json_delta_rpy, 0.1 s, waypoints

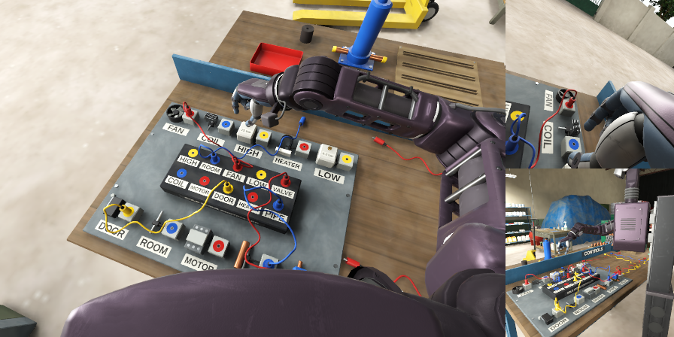R 460 20 207, 1 27 -96, 73 65 19, 16, tips 13 20 104, 13 60 105, 6 37 62, -8 34 56, -18 33 50. Base. Head 0 62. Camera 115 -2 608, 47 0 -88, 0 -100 0

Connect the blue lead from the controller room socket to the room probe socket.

{"arm": {"position": {"x": 6.5, "y": -43.8, "z": 2.5}, "rotation": {"roll": -12.3, "pitch": -12.9, "yaw": 4.9}, "thumb": {"thumb_x": -0.1, "thumb_y": 0.1, "thumb_z": 0.0}, "index": {"index_x": -0.2, "index_y": -0.3, "index_z": 0.0}, "middle": {"middle_x": 0.0, "middle_y": 0.2, "middle_z": -0.5}, "ring": {"ring_x": 0.0, "ring_y": 0.0, "ring_z": 0.1}, "little": {"little_x": 0.2, "little_y": 0.2, "little_z": 0.2}}, "base": {"forward": -0.1, "left": 0.2, "turn_left": 0.0}, "head": {"pan": 0.1, "tilt": -0.1}}
